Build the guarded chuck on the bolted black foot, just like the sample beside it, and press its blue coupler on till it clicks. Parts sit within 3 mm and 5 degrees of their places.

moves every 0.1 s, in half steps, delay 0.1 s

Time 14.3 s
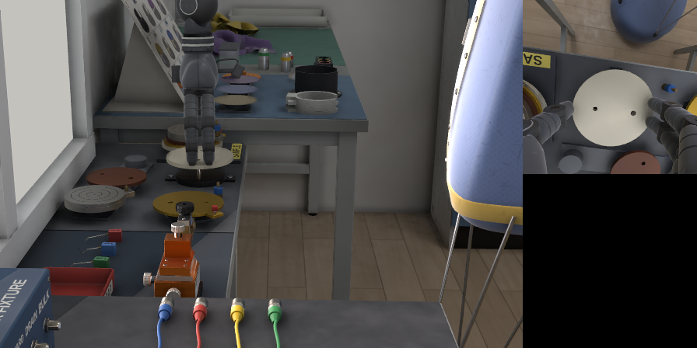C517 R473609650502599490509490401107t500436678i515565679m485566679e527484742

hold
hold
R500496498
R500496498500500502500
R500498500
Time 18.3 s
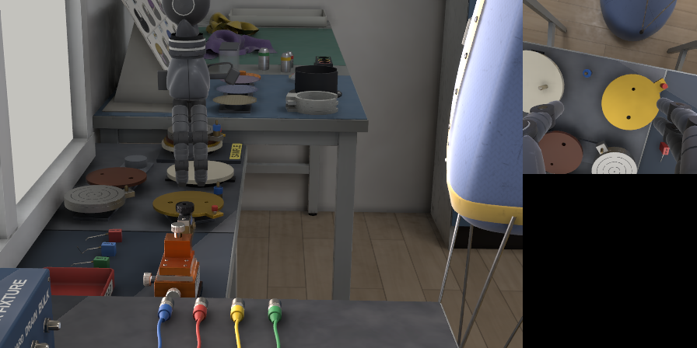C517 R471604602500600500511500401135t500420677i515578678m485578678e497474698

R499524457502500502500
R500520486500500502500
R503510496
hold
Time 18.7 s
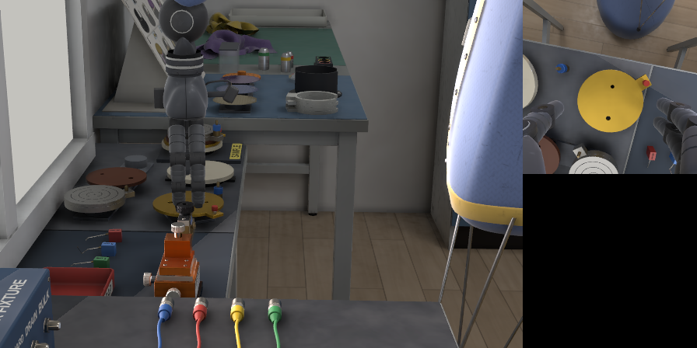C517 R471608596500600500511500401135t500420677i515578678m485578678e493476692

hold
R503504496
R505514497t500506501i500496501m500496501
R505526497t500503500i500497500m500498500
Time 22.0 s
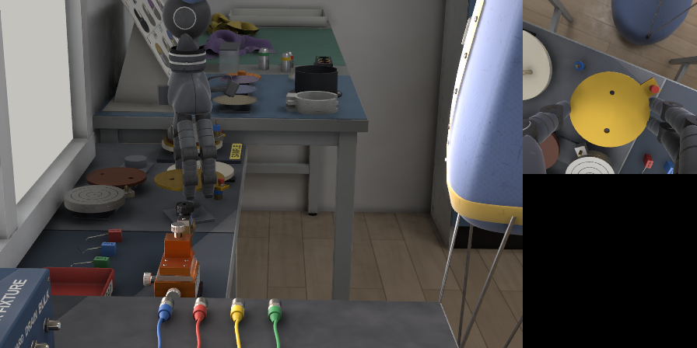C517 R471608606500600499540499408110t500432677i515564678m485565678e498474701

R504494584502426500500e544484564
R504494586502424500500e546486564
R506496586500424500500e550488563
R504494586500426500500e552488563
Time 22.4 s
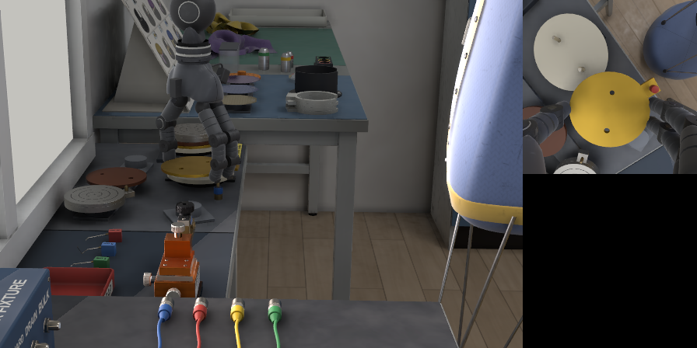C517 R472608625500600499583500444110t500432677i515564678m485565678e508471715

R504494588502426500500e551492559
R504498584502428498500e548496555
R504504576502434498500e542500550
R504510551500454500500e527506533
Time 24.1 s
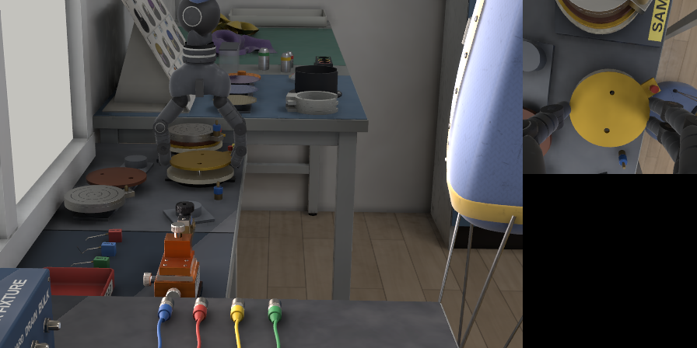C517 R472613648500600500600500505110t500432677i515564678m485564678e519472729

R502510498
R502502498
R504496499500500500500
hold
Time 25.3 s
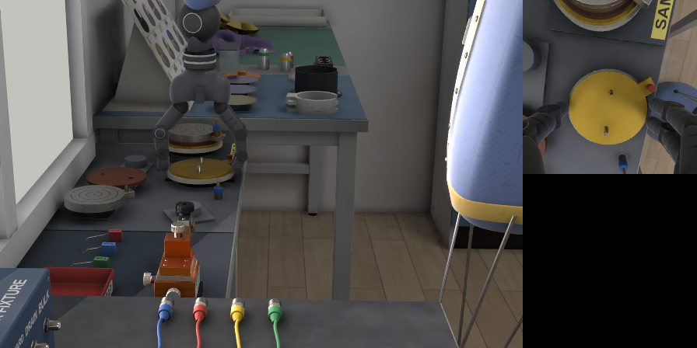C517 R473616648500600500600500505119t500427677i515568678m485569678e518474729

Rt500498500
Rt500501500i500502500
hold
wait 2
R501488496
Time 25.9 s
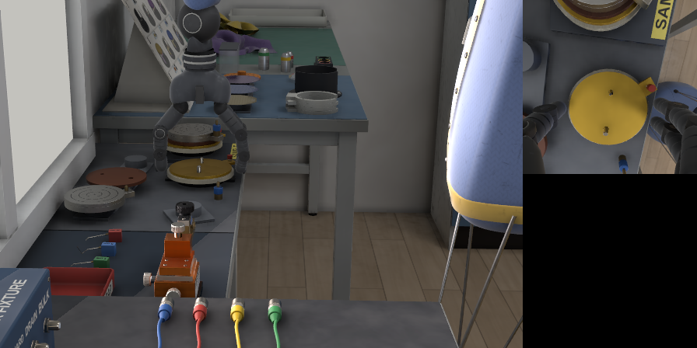C517 R473616648500600500600500505127t500424677i515574678m485573678e518474729

R495476495500496500500
R474464488500484500500
R451462476500472500500e487474467
R427470466500460500500e468478448
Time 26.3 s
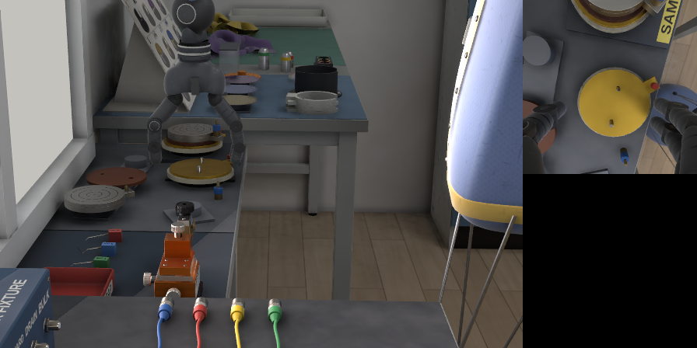C517 R467610645500600500599500516127t500424677i515574678m485573678e517470725

R410482459500450500500e456488436
R402488455500446500500e451492431
R404490456500446500500e451496429
R413490461500452502500e457508442
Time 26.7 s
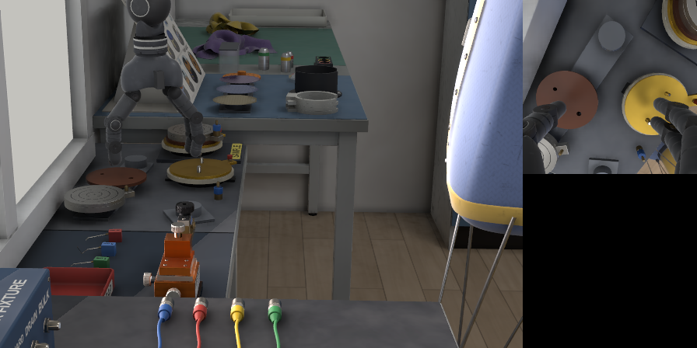C517 R447607636501600500586499552127t500424677i515574678m485573678e507466710

R428494468500460502500e461532465
R451502478500472502500e472534483
R472506487500484502500
R491504492
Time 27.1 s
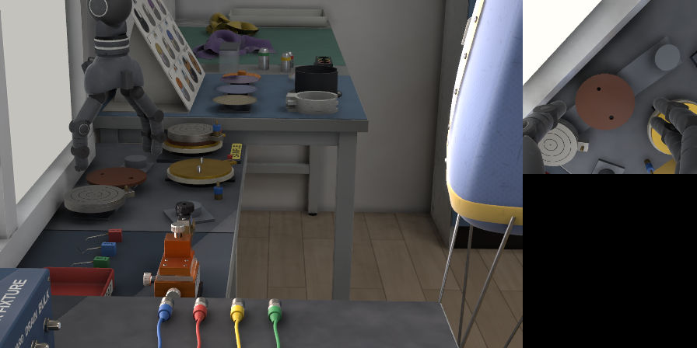C517 R435608632501600500572499570127t500424677i515574678m485573678e501471704

hold
R502498498500500502500
hold
R502500498t500503500i500498500m500498500
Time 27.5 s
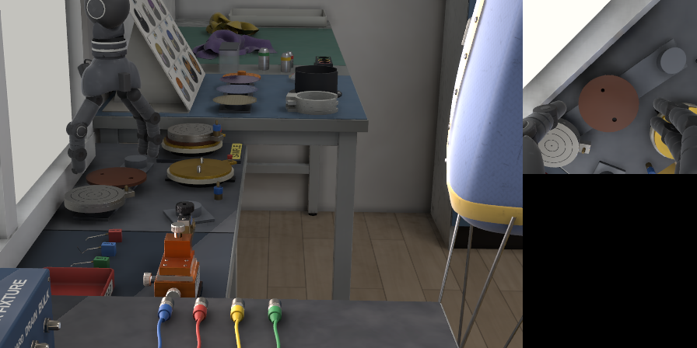C517 R435608631500600500571500570127t500424677i515574678m485573678e501471704

R503504496t500507501i500497501m500496501
R503512494t500503500i500498500m500497500
R505526497500498502500t500504500i500498500m500497500
R505536497t500510501i500492501m500492501
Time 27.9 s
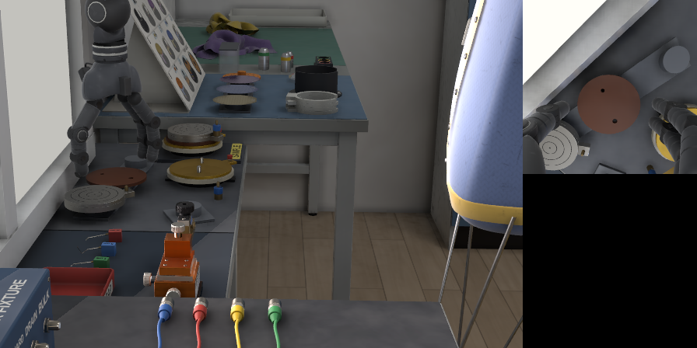C517 R435611631500600500571500570119t500429677i515571679m485570678e500473704

R503532496t500501500i500499500m500498500
R500522498t500496499i500501499m500502499
Rt500493499m500505499
R502500498
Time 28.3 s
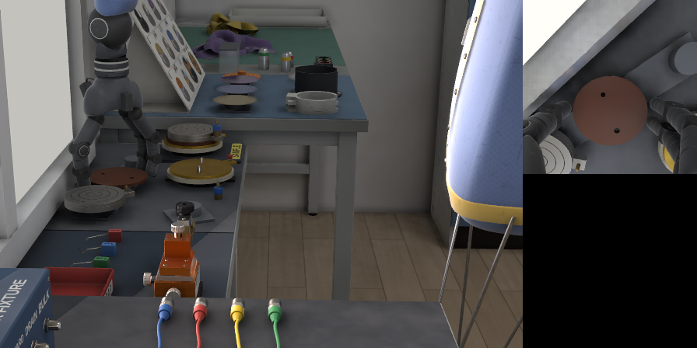C517 R435617631499600500571501571118t500429677i515570678m485569678e499477704

Rt500505500i500497500m500495500
Rt500514500i500488500m500488500
Ri500488500m500488500
Ri500488500m500488500
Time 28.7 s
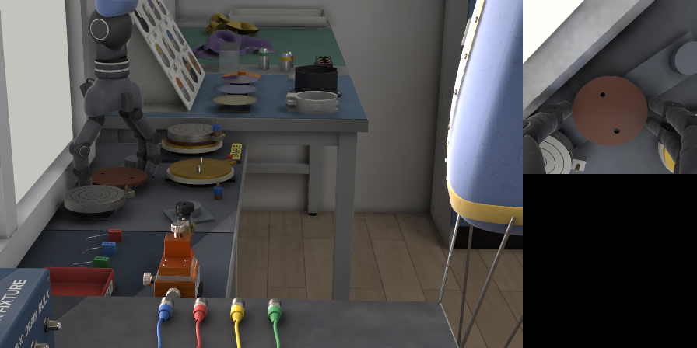C517 R435617631499600500571501571103t500437676i515562678m485563678e499477704

Rt500498500i500499500m500496500
Rt500508501i500493501m500490501
Rt500519501i500488501m500485501
Rt500522500i500486500m500484500
Rt500525499i500482499m500480499
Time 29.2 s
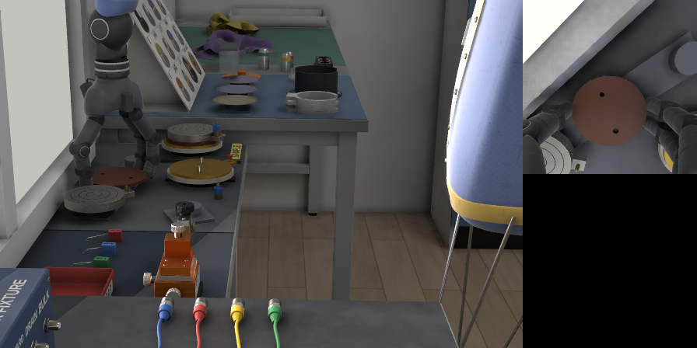C517 R435616631499600499571501571101t500436677i515560678m485560678e499477704

R502492498m500479499
R502482498
R502466498
R500456498
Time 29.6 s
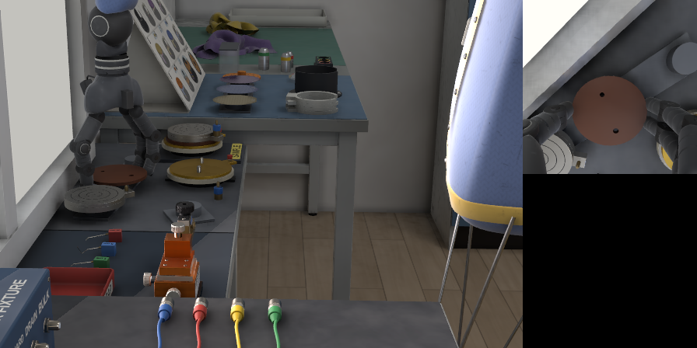C517 R436613631499600500571501571101t500436677i515559678m485560678e500475705

R500460498
R500474498
R500486498
hold
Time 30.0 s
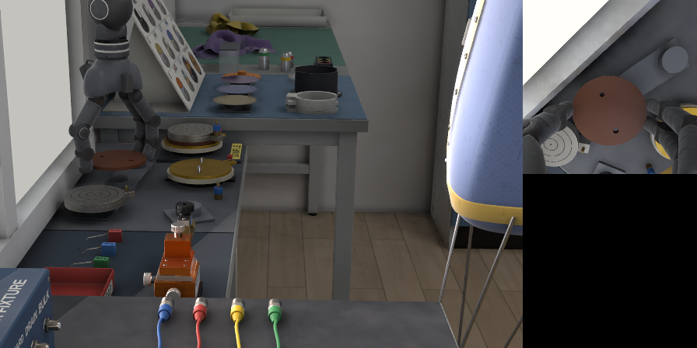C517 R435608631499600500571501571101t500436677i515559678m485560678e501472705

R502496498
hold
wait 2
R508488501500508500500
R521480506500520500500e512492512
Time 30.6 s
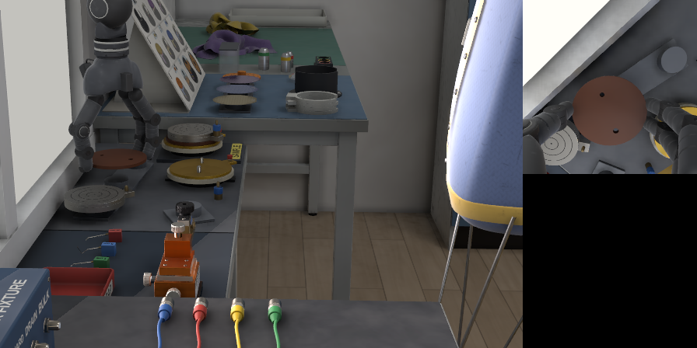C517 R436607631499600500572501569101t500436677i515559678m485560678e502471705

R546480518502542500500
R570486528502562500500
R584492534500574500500
R586496534500578498500e541518572
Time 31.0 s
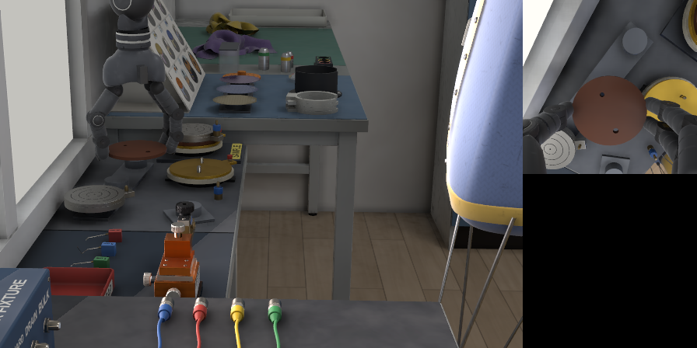C517 R449604637499600500594501534101t500436677i515559678m485560678e509471716

R586498534500580498500e542516566
R586500532500578498500e543518562
R580512531500574498500e537526557
R570526528500564498500e529532547
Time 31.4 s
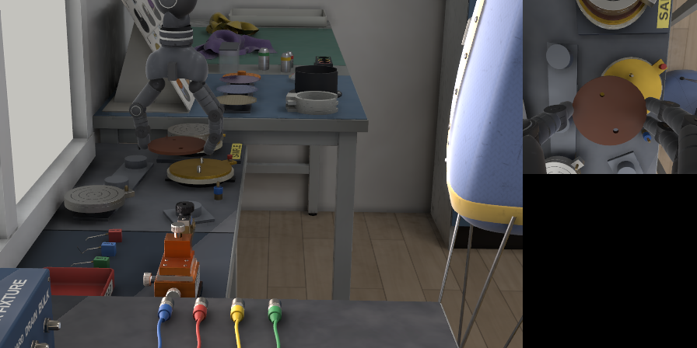C517 R466605645499600500597501477101t500436677i515559678m485560678e518475730

R544532517500540498500e512530528
R519528505500518498500
R504516499
hold
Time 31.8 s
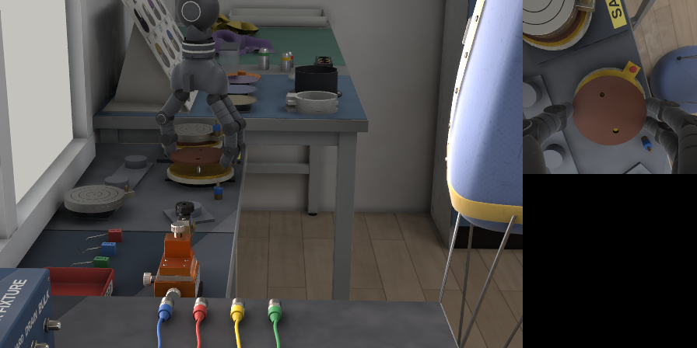C517 R472612647500600500591500459101t500436677i515559678m485560678e519479733

hold
hold
R502496498
hold
R502498500
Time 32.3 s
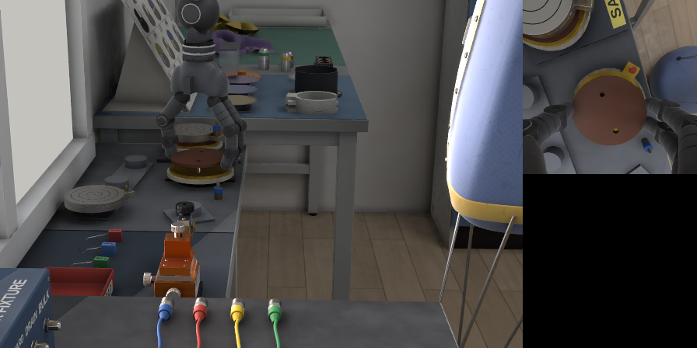C517 R472612647500600500591500459101t500436677i515559678m485560678e520479733

R502500502
R502502500
R502502498
R500502498502498500500
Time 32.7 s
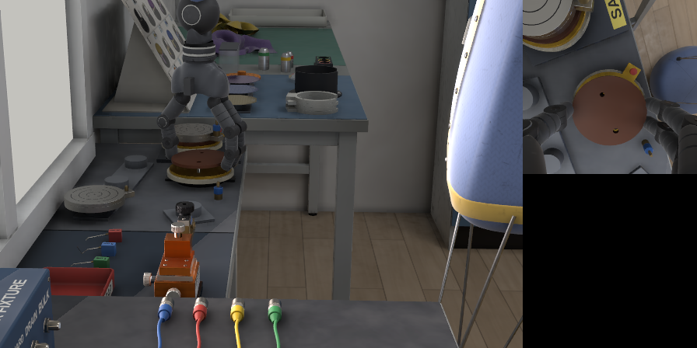C517 R473612648500600500591500459101t500436677i515559678m485560678e520480734

R500504498
R500506498500500500500
R502504498
R502500498
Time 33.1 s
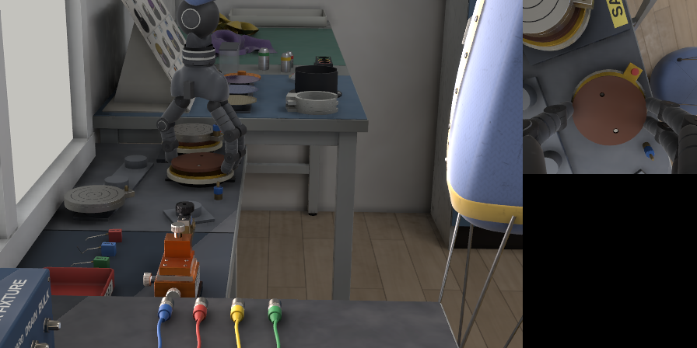C517 R472614648500600500592500460101t500436677i515559678m485560678e519481734

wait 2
Rt500513500i500491500m500490500
R500498498t500501500i500500501m500500501
Rt500499500i500502500m500502500
Rt500497500i500502500m500503500
Rt500496500i500503500m500503500
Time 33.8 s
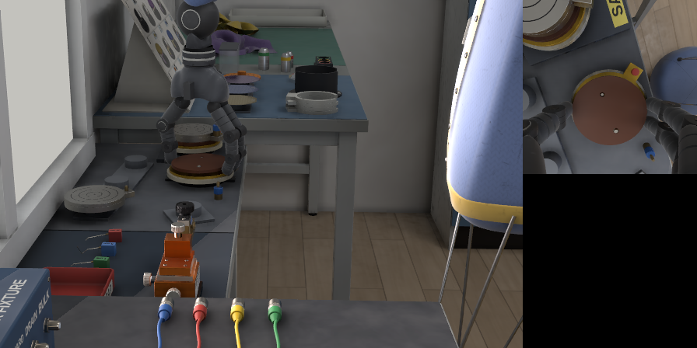C517 R472614648500600500592500460106t500434677i515562678m485563678e519481733

Rt500493500i500508500m500507500
Rt500495500m500506500
Rt500498500
hold
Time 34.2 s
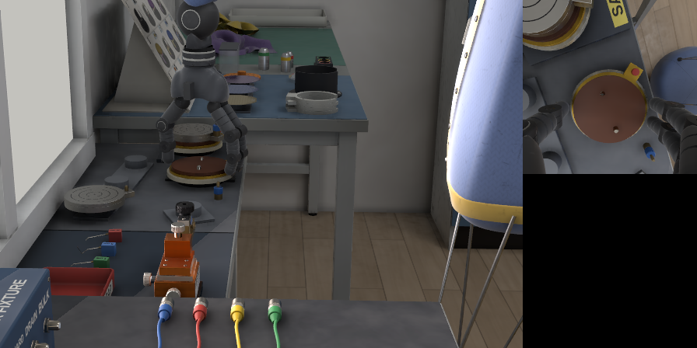C517 R472614648500600500592500460118t500429677i515569679m485569678e519481733

Rt500501500
R501490496
R499478494
R486468477500506500500
R463464451500514500500e472482461
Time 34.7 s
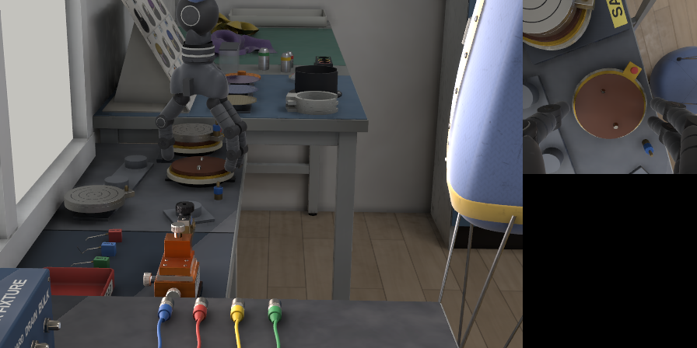C517 R471611646500600500591500458117t500429677i515569679m485569678e518479732

R443470428502522500500e448484433
R430482411502526500500e434496418
R425492404500528500500e431508414
R423492402500528502500e433512412
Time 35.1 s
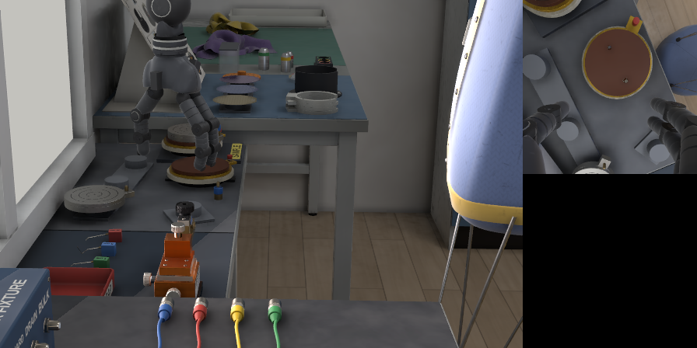C517 R457607629501600501582500443117t500429677i515569679m485569678e505477715

R423490402500528502500e438514411
R423492402500530502500e442516407
R426492407500528502500e448516408
R433494414502524502500
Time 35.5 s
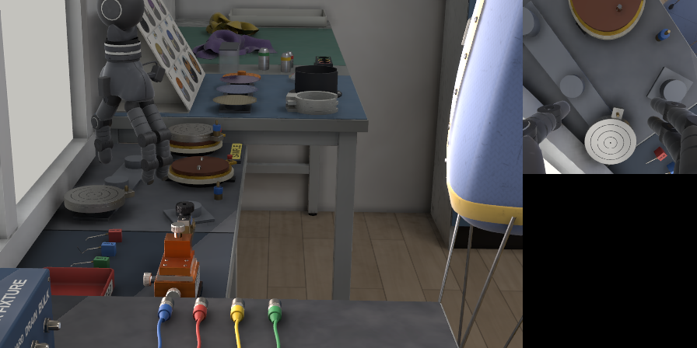C517 R440605608501600500568499426117t500429677i515569679m485569678e493479695

R446500432499520504500
R467506456499512504500
R485506481500506502500
R497504493
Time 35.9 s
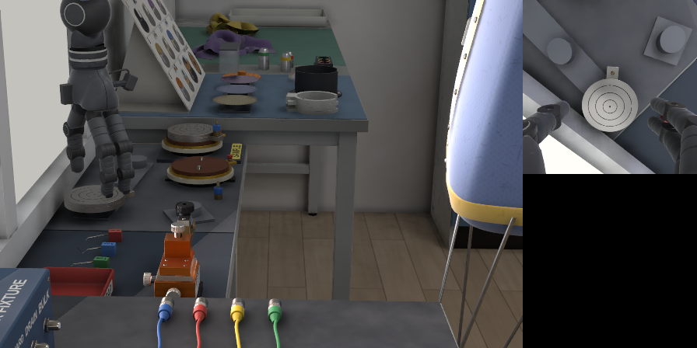C517 R432606598501600501560500420117t500429677i515569679m485569678e487482684

R500500498
hold
hold
R503504496500500502500t500502500i500499500m500499500
R503514496t500509501i500495501m500494501
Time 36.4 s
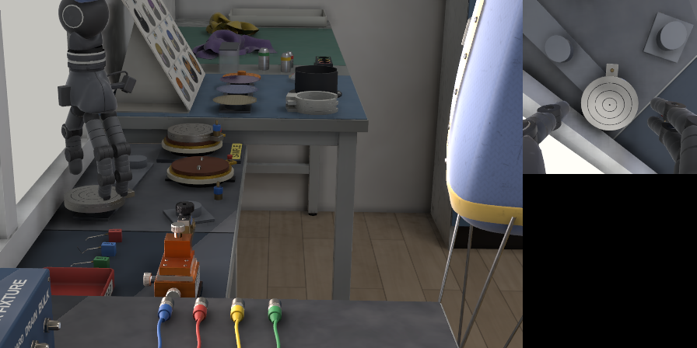C517 R432607598500600500560500420117t500429677i515569679m485569678e487483684

R503526496t500502500i500499500m500499500
R503534496t500508500i500494500m500494500
R503530496t500497499i500500499m500501499
R502520498t500504500i500496500m500496500
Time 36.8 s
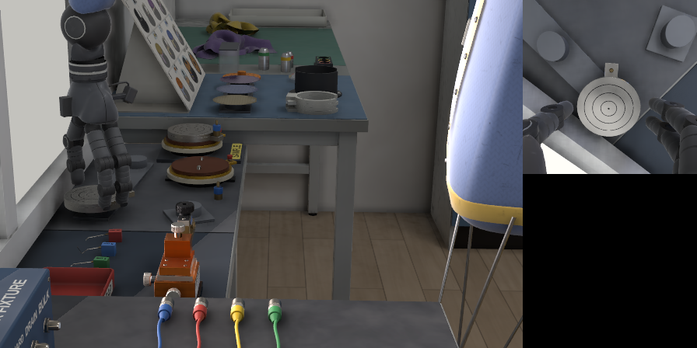C517 R432613598500600500560500420106t500436677i515565679m485565679e486488684

Rt500496500i500502500m500502500
Rt500497500i500502500m500502500
Rt500502500i500497500m500497500
Rt500512499i500490499m500489499
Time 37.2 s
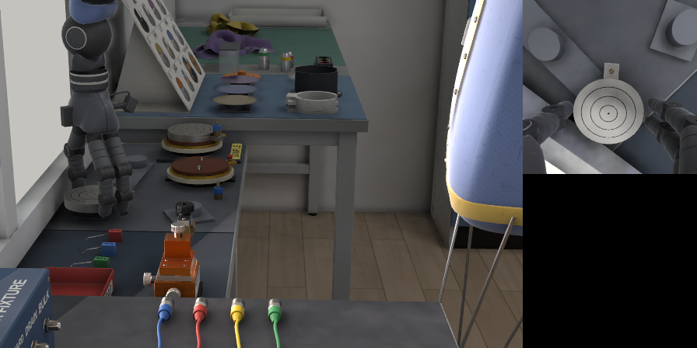C517 R432615598500600500560500420110t500433677i515566679m485566679e486488684

Ri500489500
Rt500497500i500489500m500488500
Rt500499500i500498500m500497500
Rt500510500i500493500m500492500
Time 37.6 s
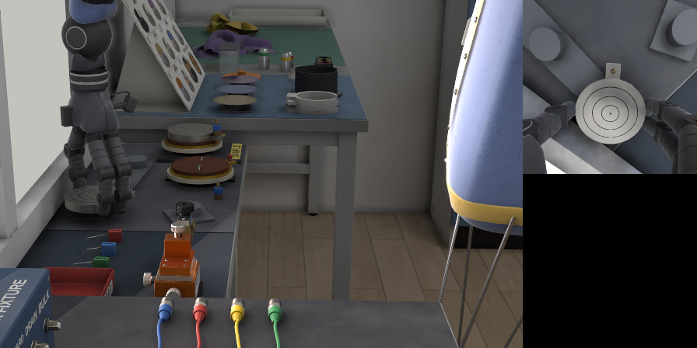C517 R432615598500600500560500420095t500438677i515556678m485556678e486488684

Rt500523499i500490500m500489500
Rt500523499i500487500m500486500
Rt500525498i500482499m500481499
R502492498i500481498m500480498
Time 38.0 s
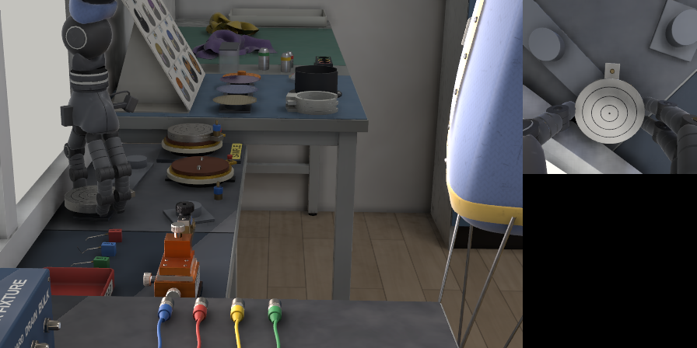C517 R432615598500600500560500420092t500441677i515556678m485556678e486488684

R502482498e503488496
R500466498
R501454496
R503458496
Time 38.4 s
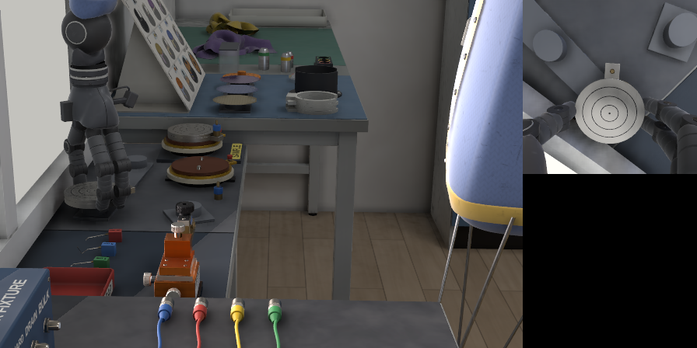C517 R432611598500600500560500420091t500441677i515555678m485555678e487484684

R502470498
hold
R500494498
hold
